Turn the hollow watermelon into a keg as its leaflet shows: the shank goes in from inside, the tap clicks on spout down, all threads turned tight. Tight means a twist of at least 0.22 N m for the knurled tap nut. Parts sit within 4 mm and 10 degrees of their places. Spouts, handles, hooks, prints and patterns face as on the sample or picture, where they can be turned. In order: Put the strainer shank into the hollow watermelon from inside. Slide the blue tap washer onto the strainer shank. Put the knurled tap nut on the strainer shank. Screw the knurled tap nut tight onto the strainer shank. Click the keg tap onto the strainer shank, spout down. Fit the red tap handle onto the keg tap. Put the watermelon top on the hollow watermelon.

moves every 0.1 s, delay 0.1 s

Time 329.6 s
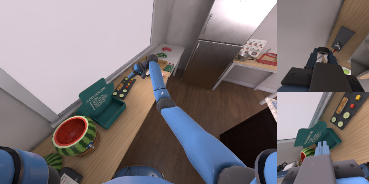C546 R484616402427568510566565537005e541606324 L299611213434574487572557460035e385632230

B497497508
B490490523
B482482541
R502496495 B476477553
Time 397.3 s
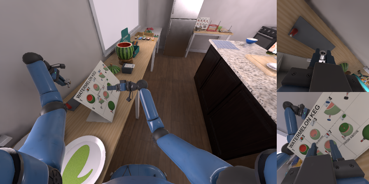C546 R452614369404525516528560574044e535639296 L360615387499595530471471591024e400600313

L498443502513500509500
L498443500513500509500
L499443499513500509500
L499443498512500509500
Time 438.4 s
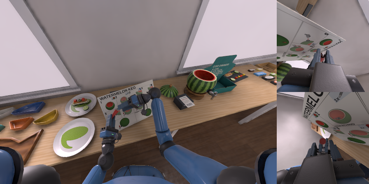C546 R474626334411543484537587532042e544649282 L460635327494489599447416488018e423644200

B509474476
B512465467
B515456458
B516449452
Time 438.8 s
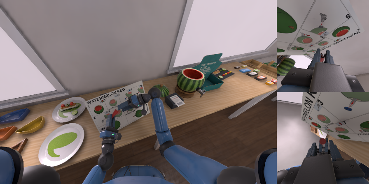C546 R474626334411543484537587532042e542649282 L460635327494489599446416488018e422644198

B517444447
B518441443
L501499499 B519439441
B519438442
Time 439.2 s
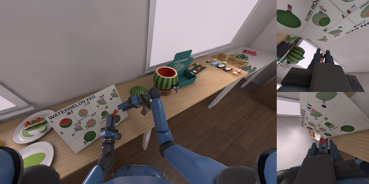C546 R474626334411543484537587532042e540649282 L460635327494489599447416487018e421644197

B518440443
B517444446
B516450451
B514456458
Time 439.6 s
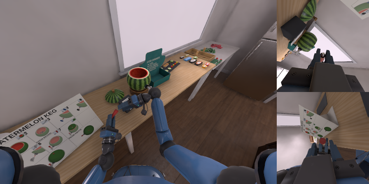C546 R474626333411543484536588531042e539649281 L459635327493489599447416488018e420644197

B512465466
B509474475
B506484484
hold
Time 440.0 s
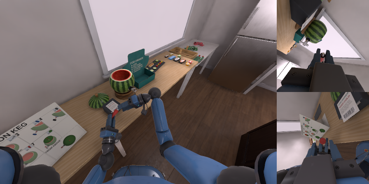C546 R474626333411543484536588532042e542649282 L459635327493489599447416488018e421644199

L497500498500501499500
hold
L498499499
hold
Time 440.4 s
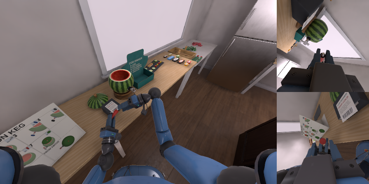C546 R474626334411543484537587532042e546649283 L460635328494489599446417488018e425644200

hold
hold
hold
hold
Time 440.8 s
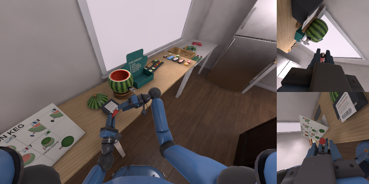C546 R474626334411543484537588532042e544649282 L459635327494490599446417488018e423644199

hold
R495502498
R490505497
R485508495
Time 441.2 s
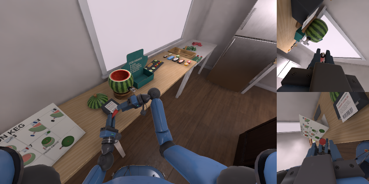C546 R472627333411543484537587532042e544649282 L460635327494489599446417488018e424644199

R481509494500500499468
R482507495
R488505497
R494503499
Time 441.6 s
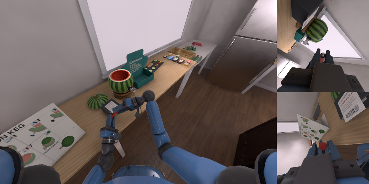C546 R465630331412544484538587532033e542650280 L460635327494489599446417488018e424644200

hold
hold
hold
hold
L501499500500501500516
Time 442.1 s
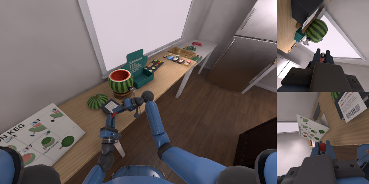C546 R464631331412544484538587532023e541650279 L459635327494490599446417488018e424644199

hold
hold
hold
hold
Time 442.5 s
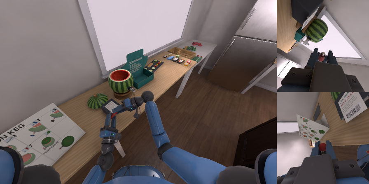C546 R464631331411544484537587532023e541650279 L460635327494490599446417488034e424644199

hold
R503497503502500500500 L498501495
R508491509506499500500 L496504487500499500500
R515485517510498500500 L495507480500499501500
R520479524514498499500 L494509476501500504500
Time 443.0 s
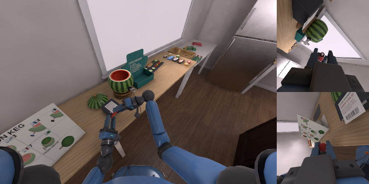C546 R466629333412544485537586536023e541649281 L459636325494490599446417488034e421642198

R523477528517497498500 L497507481502501509500
R523477530517497497500 L502504493502502514500
R524479531517497496500 L505502502502502516500
R524480531517497496500 L507501505503501517500
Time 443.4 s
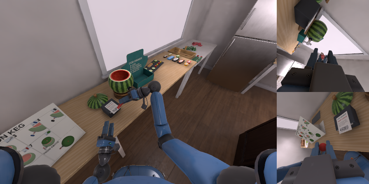C546 R476619345413549493537574556023e543644292 L458639317497487599458410487034e414637194

R524481532516497495500 L507501506502501518500
R522483532516497494500 L506501506502501517500
R520486533516497493500 L506501506502501517500
R519489534515497491500 L507502506501502517500
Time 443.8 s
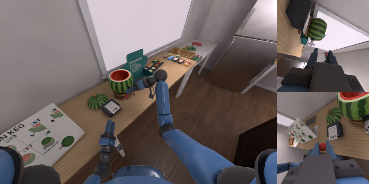C546 R486611359418557502539554575023e545635303 L460639320502483599482403484034e420638193

R516492533514497491500 L507502506501502517503
R512496531512496491500 L506502506501501517500
R507499525509497492500 L506502506501501517500
R503501517507498494500 L506502507501501517500
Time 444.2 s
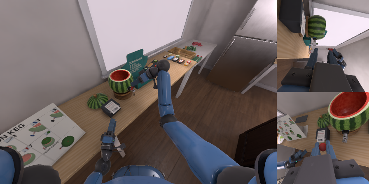C546 R493608374426566510540531586023e545626312 L463640323509483598508402482034e426640192

R500504517506497493500 L506502506501501517500
R498509523507495490500 L507503506501502518500
R495513525508493488500 L506503507500502518500
R490518524508492487500 L506503507500502517500
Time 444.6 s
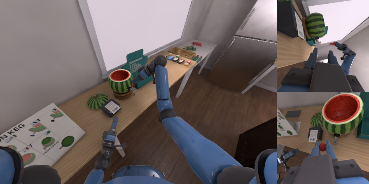C546 R494610383433573513537517591023e543620316 L466641326515484598534408480037e431642193

R487519520507492487500 L506503506501502517500
R487517513505493489500 L506504507501501517500
R491512507503496492500 L506503507500502517500
R496505503502498496500 L506503506500502517500
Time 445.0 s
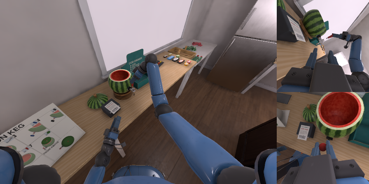C546 R489618391446583513527502596023e537613319 L469643329521489597557421478037e435644195

L506503506500502517500
L507504506500502517500
L506504507501502517500
L505505507501502517500
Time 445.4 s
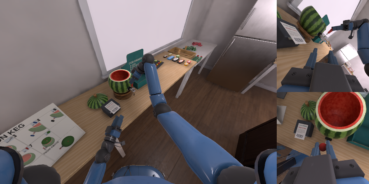C546 R488619392449585514526500597023e535612319 L471645332525494597573436477037e437646197

L504504507500502517503
L505504506500502517500
L506504506500502517500
L505505506500503517500
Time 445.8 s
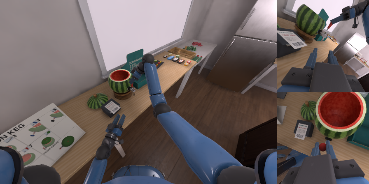C546 R488619392449585514526500597023e536612319 L473647335529501596587458474037e439648201

R500500500 L505505507500503517500
L505505507500502517500
L505505507500502517500
L504505507500503517500
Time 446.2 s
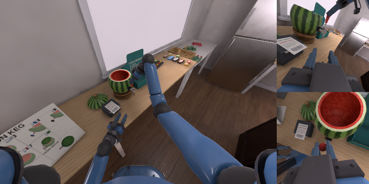C546 R488619392449585514526500597023e535612319 L476649338531509595594485470040e440650205

L504505506500503517500
L504505506500502517500
L505505507500503517500
L505505507500503517500
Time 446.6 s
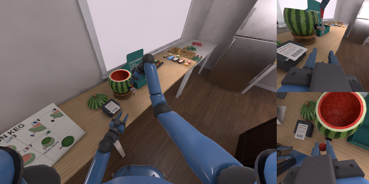C546 R488619392449585514526500597023e535612319 L478651341532516593594508467040e440652209

L504505507500502517500
L504506507500502517500
L504505507500503517503
L504505507500503517500
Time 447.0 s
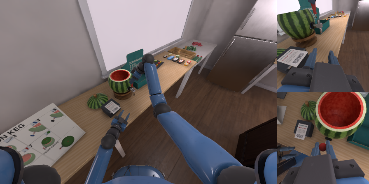C546 R488619392449585514526500597023e535612319 L480654344529525592586535463040e440654215

L504505507500502517500
L504505507500502517500
L504504507500503517500
L504505507499503517500
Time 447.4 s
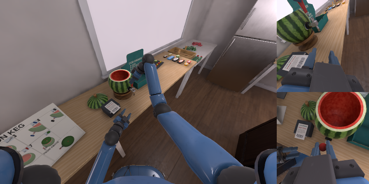C546 R488619392449585514526500597023e535612319 L482656348525532591572556460043e440656221

L504505508499502518500
L504505508500502518500
L504505508500502517500
L504504508499502517500
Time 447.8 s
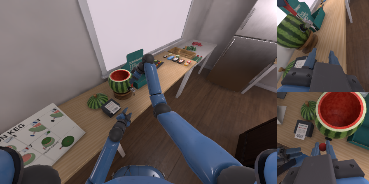C546 R488619392449585514526500597023e535612319 L483658351520538590555571457043e442658228

L504504508499501517500
L504504508499501517500
L504504509499501517500
L504504509499501517500
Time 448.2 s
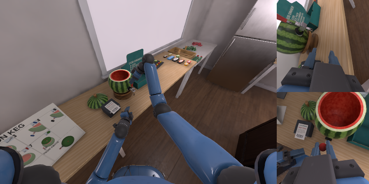C546 R488619392449585514526500597023e535612319 L485661355510544589530584455043e444659235

L504503508498501517500
L504503508498501517500
L504503509498500517500
L504503509498500517500
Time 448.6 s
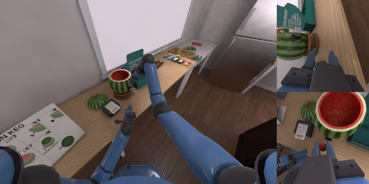C546 R488619392449585514526500597023e535612319 L487662358500547588510588453043e448659242

L504502509498500517500
L503501509498500517500
L504501508497500517500
L504501508497499517500
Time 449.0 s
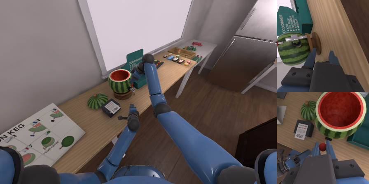C546 R488619392449585514526500597023e535612319 L488664363486548587483585450043e453659249

L503500508498499514500
L502499506498499510500
L502499505498499510500
L503499506498499513500
